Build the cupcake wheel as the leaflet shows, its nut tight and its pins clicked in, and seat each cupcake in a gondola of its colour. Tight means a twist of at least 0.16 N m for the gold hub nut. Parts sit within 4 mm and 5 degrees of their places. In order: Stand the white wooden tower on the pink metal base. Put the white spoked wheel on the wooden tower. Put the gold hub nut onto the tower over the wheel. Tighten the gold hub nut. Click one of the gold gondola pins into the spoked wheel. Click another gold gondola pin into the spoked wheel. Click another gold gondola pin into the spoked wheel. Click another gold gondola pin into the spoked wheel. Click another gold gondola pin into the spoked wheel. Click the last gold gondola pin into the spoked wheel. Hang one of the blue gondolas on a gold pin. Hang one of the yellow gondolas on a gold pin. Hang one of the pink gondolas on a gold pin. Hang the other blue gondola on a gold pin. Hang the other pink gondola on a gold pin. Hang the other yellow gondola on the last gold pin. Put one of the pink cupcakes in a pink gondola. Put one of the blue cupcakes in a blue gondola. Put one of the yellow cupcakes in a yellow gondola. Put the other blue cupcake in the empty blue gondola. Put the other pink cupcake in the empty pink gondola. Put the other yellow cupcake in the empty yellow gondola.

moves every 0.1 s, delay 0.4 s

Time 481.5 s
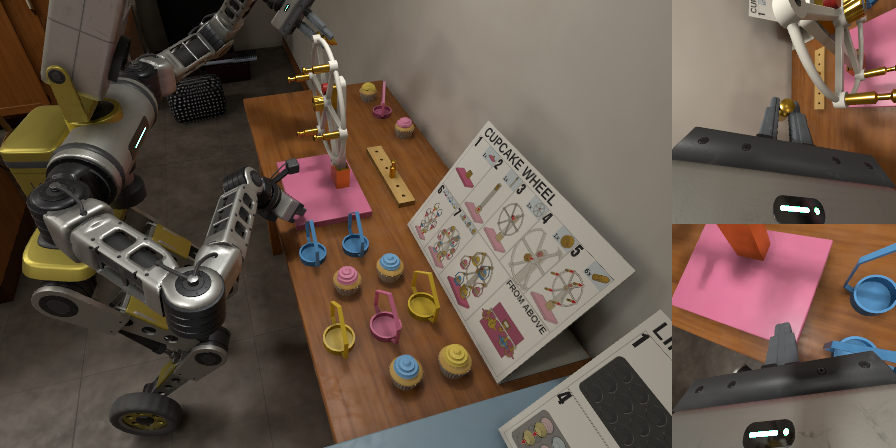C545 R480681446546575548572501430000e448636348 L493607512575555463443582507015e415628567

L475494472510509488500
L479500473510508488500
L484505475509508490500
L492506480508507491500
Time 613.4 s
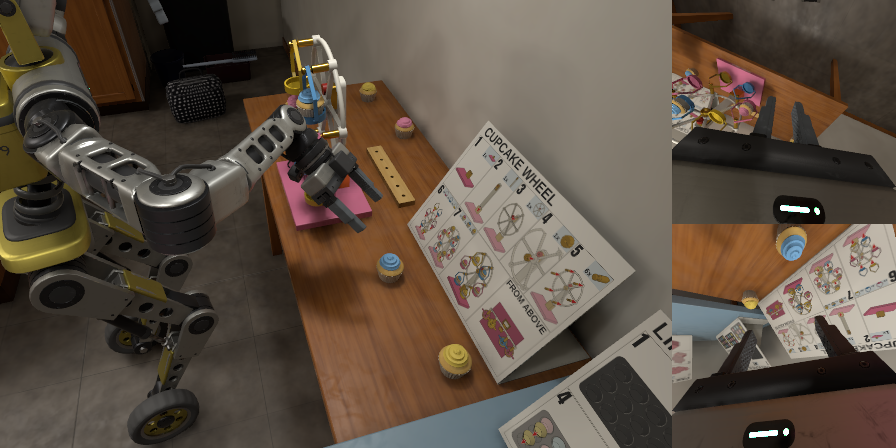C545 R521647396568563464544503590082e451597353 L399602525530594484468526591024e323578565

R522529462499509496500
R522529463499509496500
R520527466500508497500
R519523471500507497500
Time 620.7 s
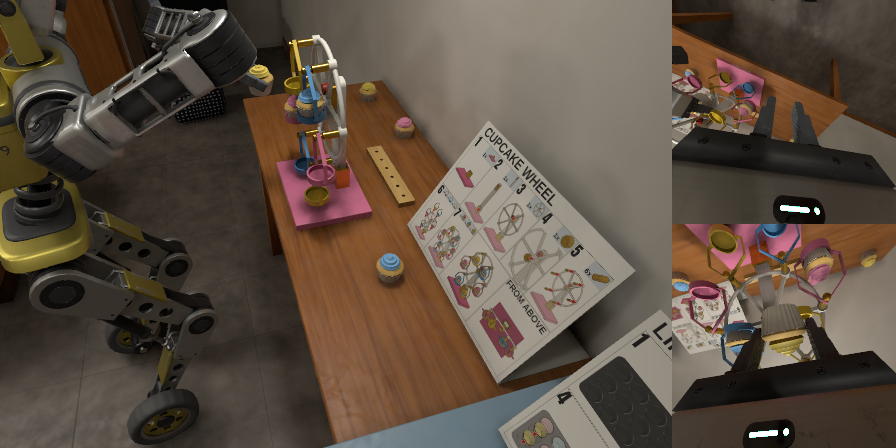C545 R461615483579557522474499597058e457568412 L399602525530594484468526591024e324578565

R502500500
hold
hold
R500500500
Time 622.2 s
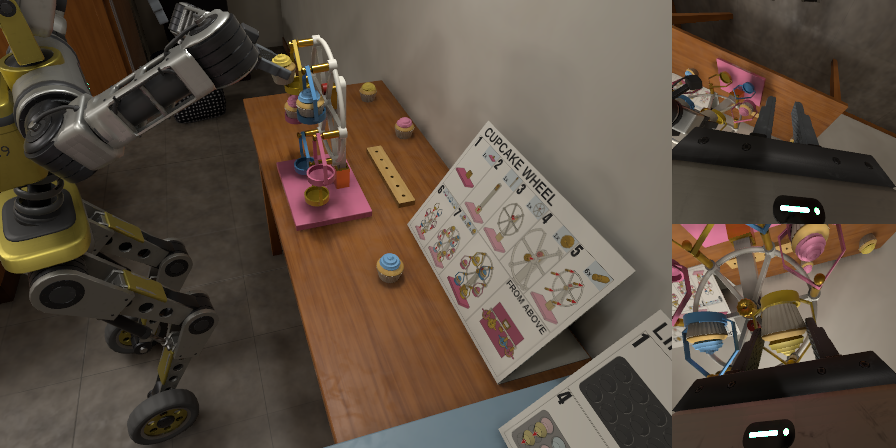C545 R475614490581554524472500596058e459571411 L399602525530594484468526591024e324578565

R501508500
R499507500
R499505500
R500503500
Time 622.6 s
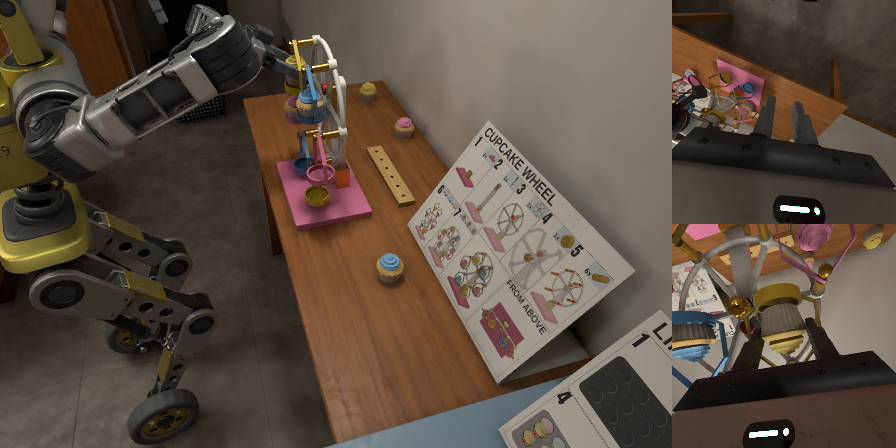C545 R480617491581554524472500596058e460573411 L399602525530594484468526591024e324578565

hold
hold
hold
R500500500500500500514
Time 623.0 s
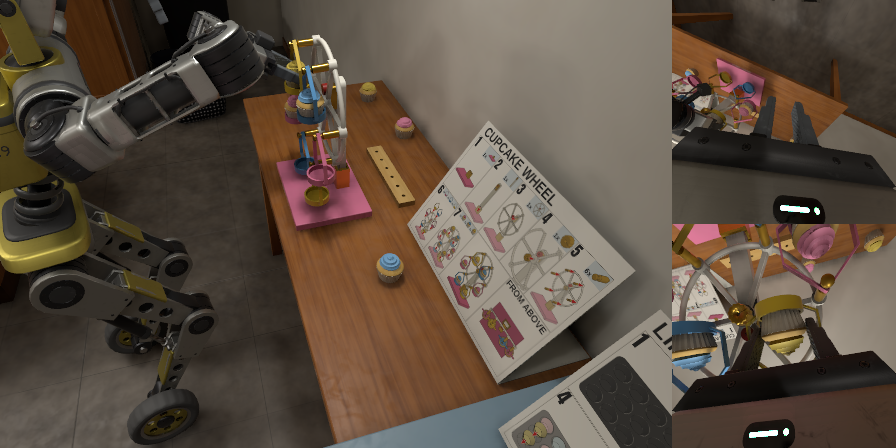C545 R480618491581553524472500596058e460574412 L399602525530594484468526591024e324578565

R500500500500500500506
hold
hold
hold
hold
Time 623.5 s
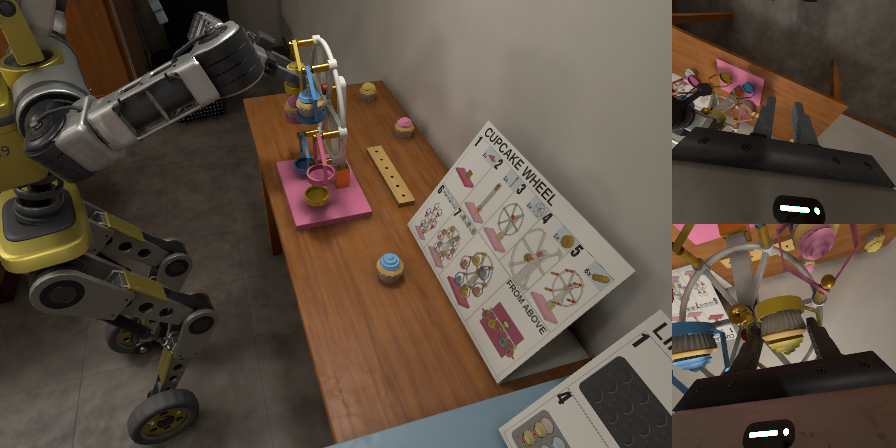C545 R480618491581553524472500596065e460574412 L399602525530594484468526591024e324578565

R497499499
R493497498e497494500
R487494496
R481492494
R477491493
R477491493
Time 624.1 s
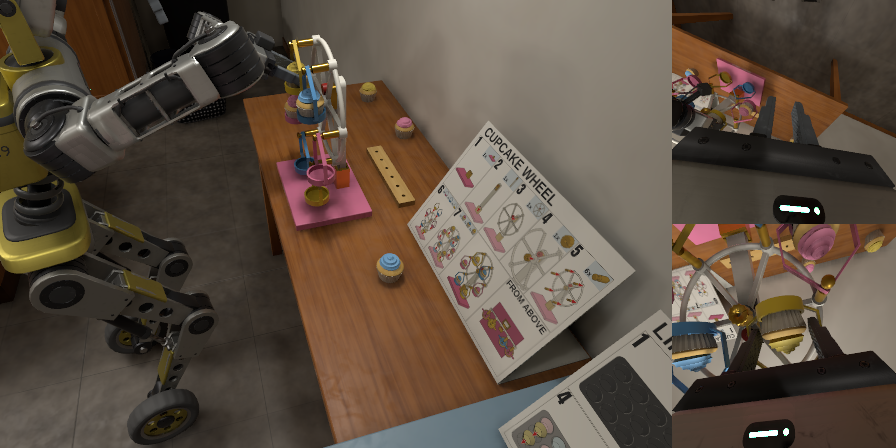C545 R479618491581554524472500596064e460573412 L399602525530594484468526591024e324578565

R481493494501500502518
R487495494503500505500
R492496492506501508500
R493498491508501511500
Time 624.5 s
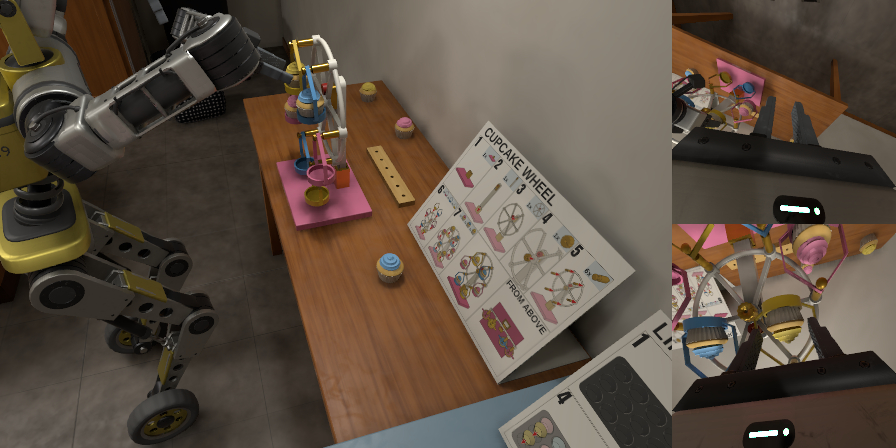C545 R470615488581553524471500596064e458570412 L399602525530594484468526591024e324578565

R494499491509501513500
R495499491510501515500
R496499490510500516500e504508471
R497499491510500515500
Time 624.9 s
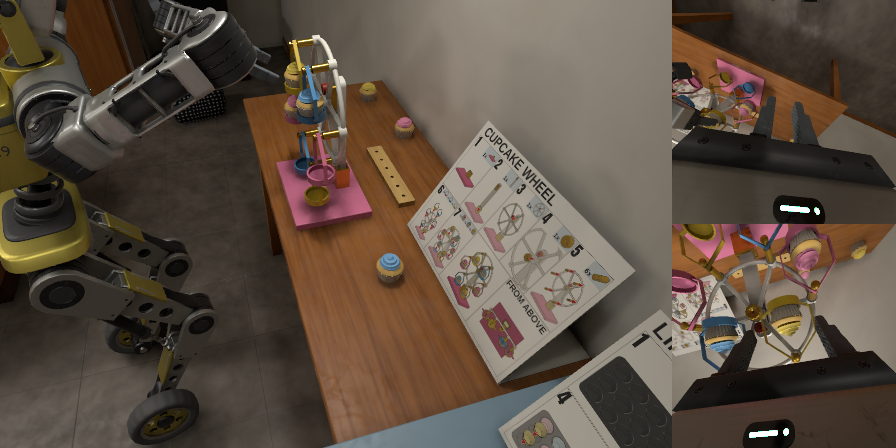C545 R465612485576559528472491596082e459570406 L399602525530594484468526591024e324578565

R496498491511501515500
R496499492511501516500
R498499492510501516500
R498498492510501515500
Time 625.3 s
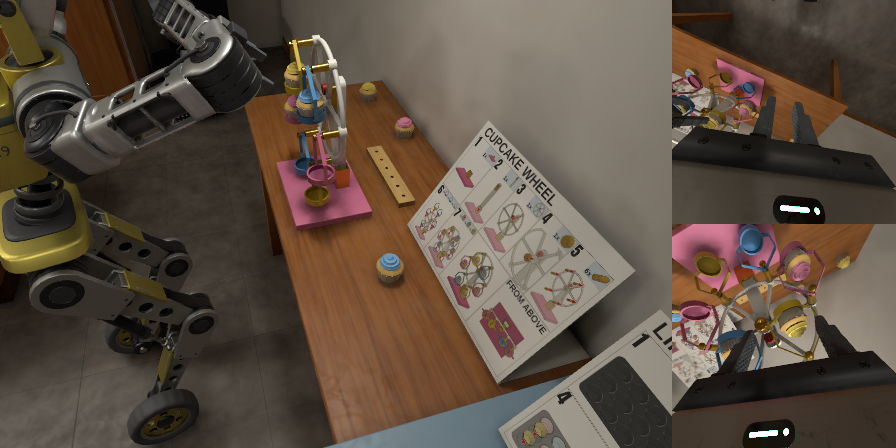C545 R463612481561570537478471593082e461574394 L399602525530594484468526591024e323578565

R497498492511501515500
R497499493511500516500
R498498493510500515500
R499498492510501515500
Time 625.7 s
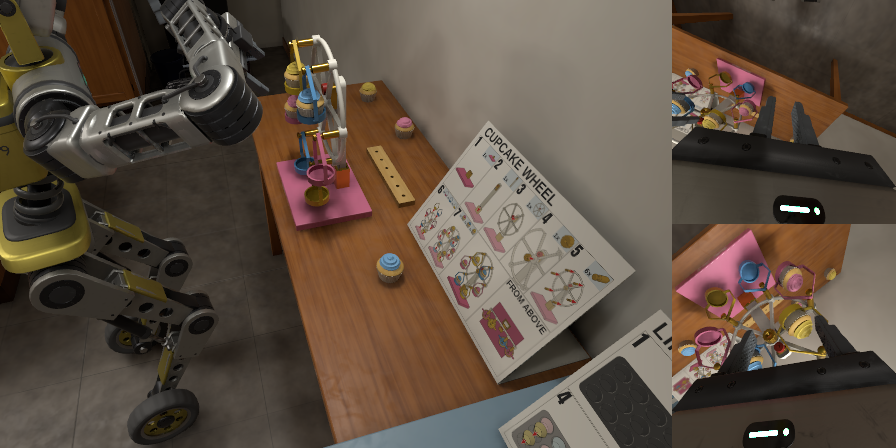C545 R461611477544576548489452587082e462581382 L399602525530594484468526591024e323578565

R499498491511502515500
R499498491511502515500
R499499491511502515500
R501499490511503515500
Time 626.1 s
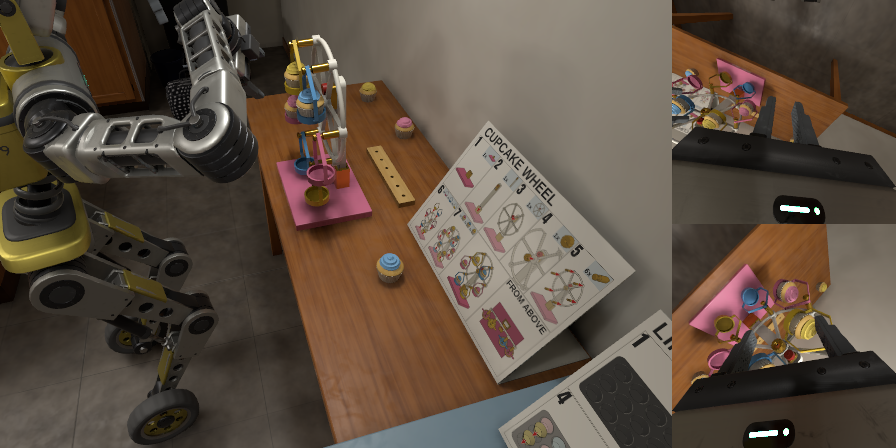C545 R460610473525575562505436576082e460588371 L399602525530594484468526591024e323578565

R502499489511504514500
R502500488512505514500
R503500488512505514500
R504501488511505513500
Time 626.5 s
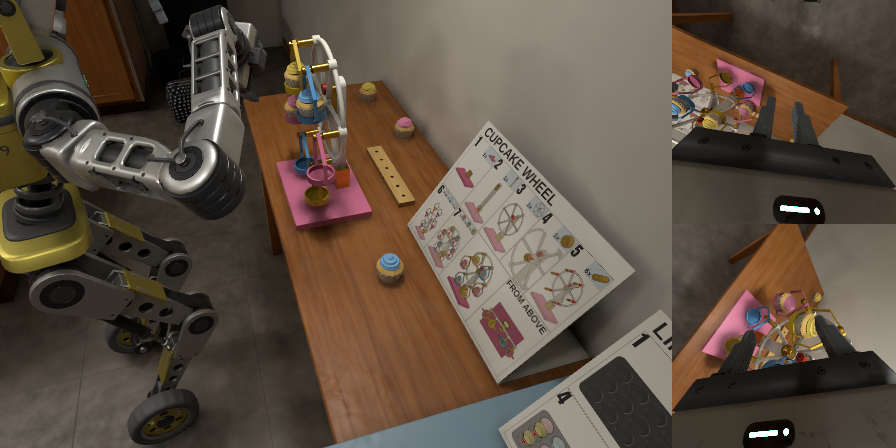C545 R460610470513568572521427565082e455595360 L399602525530594484468526591024e323578565

R504502487511506513500
R505502486511507513500
R507502485511508513500
R508503485511509513500
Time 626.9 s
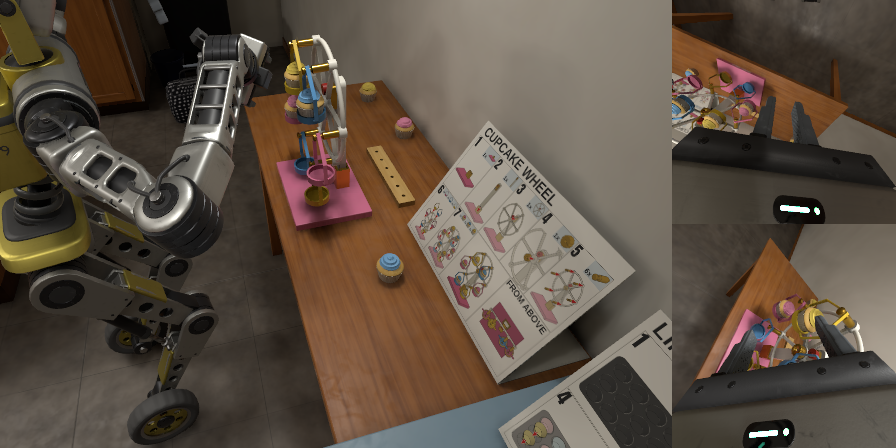C545 R461609464504555584544424547082e448600349 L399602525530594484468526591024e323578565

R506503489508507509500
R503502495503503504500
R501501499501501501500
hold
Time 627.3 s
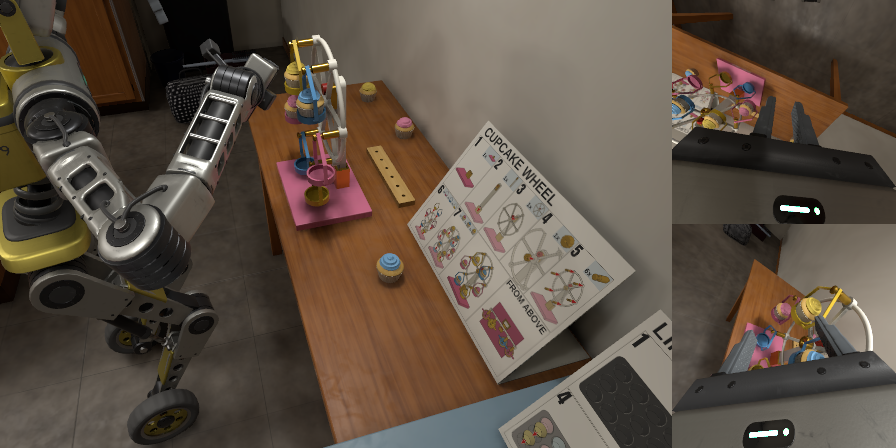C545 R464610457506540591564428528082e437603340 L399602525530594484468526591024e323578565

hold
R504502493504504505500
R508504487508509510500
R509506484509511511500
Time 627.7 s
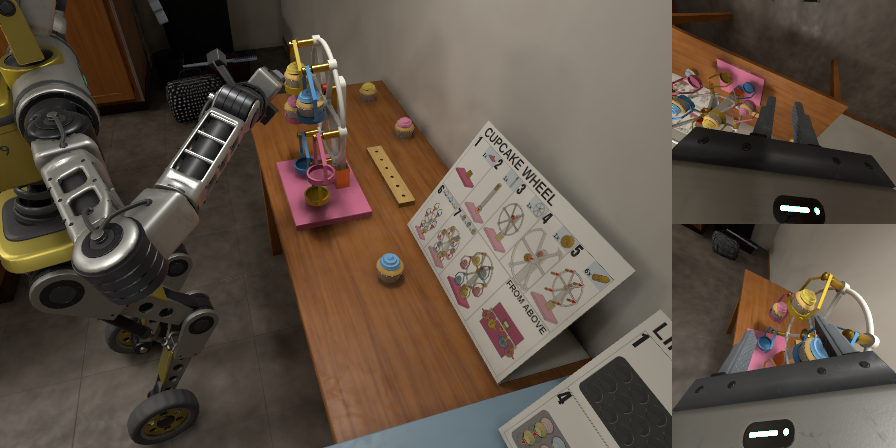C545 R465611456507537592567430523082e435603338 L399602525530594484468526591024e323578565

R510507483509512511500
R512507483509513511500
R512507483509513510500e481503491
R512508483509513510500
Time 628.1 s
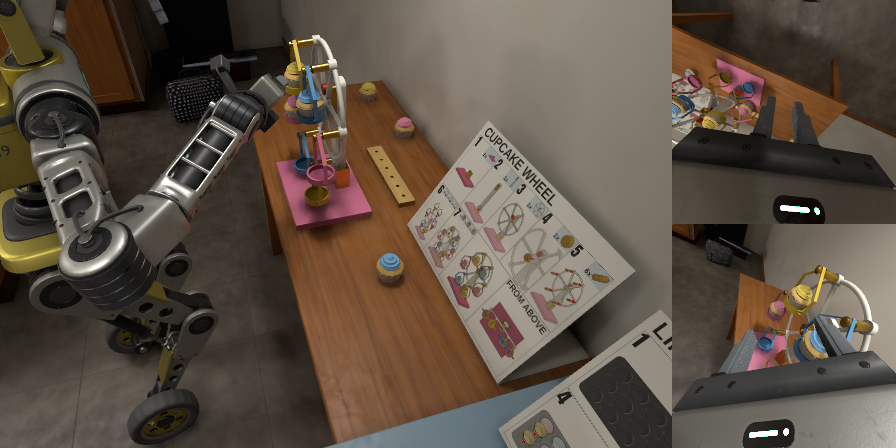C545 R468613451514530594577437509082e429603334 L399602525530594484468526591024e323578565

R512508483508514510500
R512509483507514510500
R513511482507514509500
R514512482507514509500
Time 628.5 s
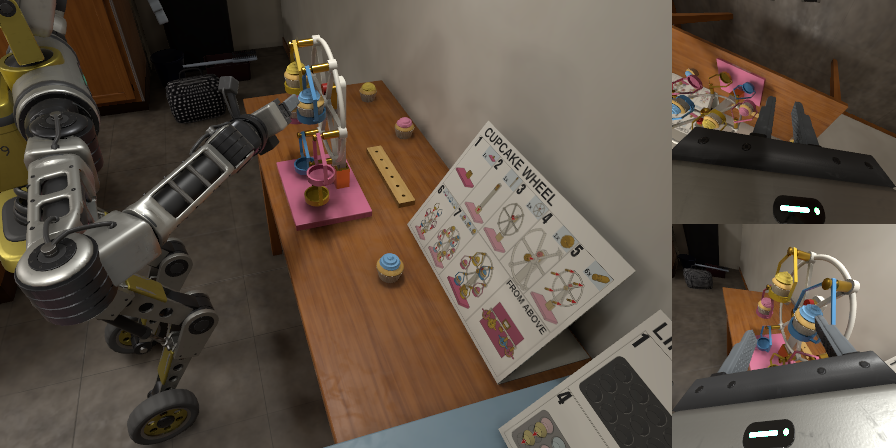C545 R473616443529520594586451484082e420603330 L399602525530594484468526591024e324579565

R514512482507514510500
R514513481506514510500
R515515480506515510500
R516517479505515510500
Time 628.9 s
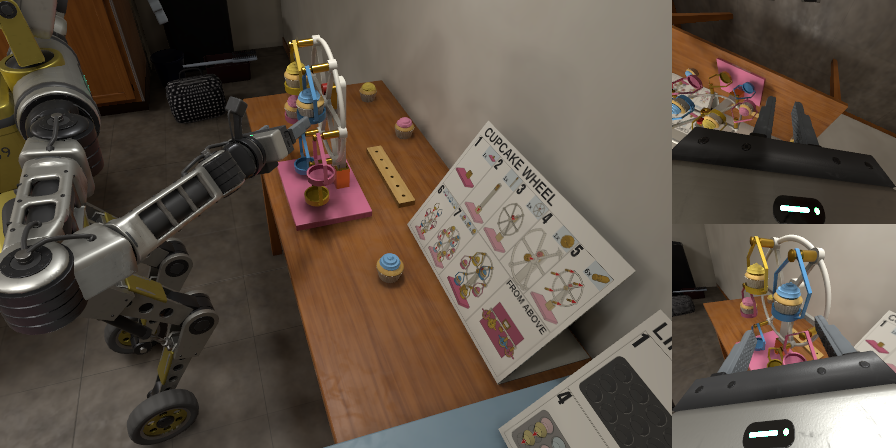C545 R478620437544516588586465463082e413603328 L399602525530594484468526591024e324579565

R516518479504515510500
R517521478504515511500e503491501
R518524477503515511500
R520529477502514511500
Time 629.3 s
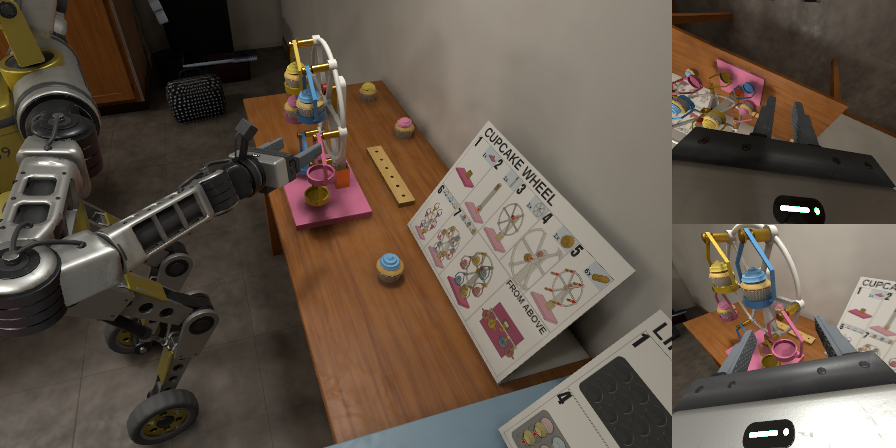C545 R486627427562516577578484440082e411601327 L399602525530594484468526591024e324579565

R522533476500514512500
R524538476497514512500
R524543477494512512500
R525546479493510512500
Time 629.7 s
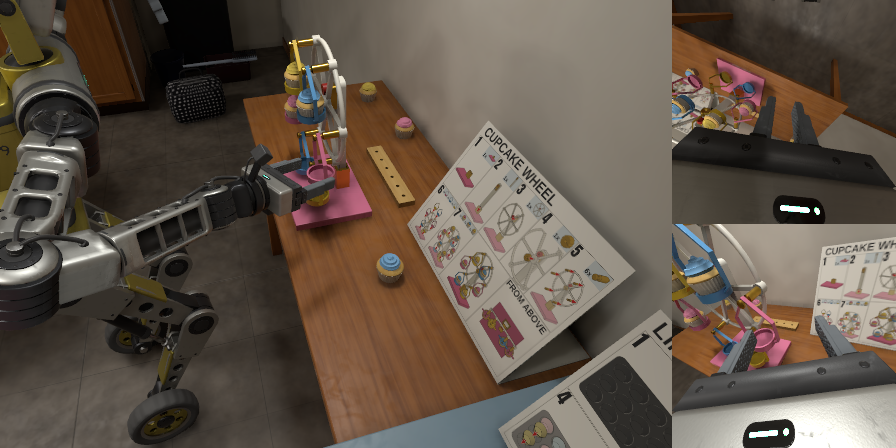C545 R492636418574523564566498425082e413598328 L399602525530594484468526591024e323578565

R525546482492509511500
R523542485492508509500
R521536488493506508500
R518527493495504506500
